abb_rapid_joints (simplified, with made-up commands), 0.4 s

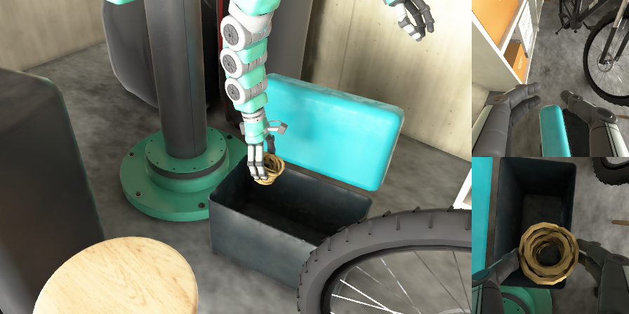R joints -27 29 20 29 -8 -13 64, 482 -116 392, 28 6 -96, 34 -94 4, 78, tips 0 -50 145, 12 45 146, -12 45 147. L joints 1 15 -4 34 0 -15 97, 674 223 721, 70 1 -71, 2 -100 0, 30, tips 0 24 146, 12 -23 147, -12 -23 147. Camera 988 -799 1114, -52 57 -63, 74 67 0
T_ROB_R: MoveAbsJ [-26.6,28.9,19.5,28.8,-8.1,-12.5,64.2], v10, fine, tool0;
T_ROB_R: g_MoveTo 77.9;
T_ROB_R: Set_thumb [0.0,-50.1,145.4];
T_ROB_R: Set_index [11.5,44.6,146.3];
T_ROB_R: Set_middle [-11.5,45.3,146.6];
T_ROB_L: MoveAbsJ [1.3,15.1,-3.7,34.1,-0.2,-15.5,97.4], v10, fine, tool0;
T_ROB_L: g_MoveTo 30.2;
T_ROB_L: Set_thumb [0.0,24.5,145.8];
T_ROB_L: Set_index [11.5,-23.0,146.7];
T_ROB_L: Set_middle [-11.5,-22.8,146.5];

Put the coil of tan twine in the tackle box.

T_ROB_R: MoveAbsJ [-33.6,33.3,14.6,24.7,-17.4,-10.8,86.0], v300, fine, tool0;
T_ROB_R: g_MoveTo 63.4;
T_ROB_R: Set_thumb [0.0,-36.2,144.7];
T_ROB_R: Set_index [11.5,34.2,145.5];
T_ROB_R: Set_middle [-11.5,33.9,145.8];
T_ROB_L: MoveAbsJ [1.3,15.1,-3.7,34.1,-0.3,-15.5,97.4], v10, fine, tool0;
T_ROB_L: g_MoveTo 30.3;
T_ROB_L: Set_index [11.5,-22.5,146.8];
T_ROB_L: Set_middle [-11.5,-23.1,146.6];
